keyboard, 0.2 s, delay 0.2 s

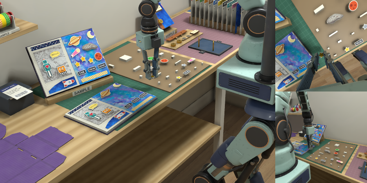R 20 842 1648, 1 100 0, 84 -1 55, 21. Base. Camera 917, -2 49 87, 100 4 0

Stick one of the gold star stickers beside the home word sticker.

> a28 f3 s26 x4
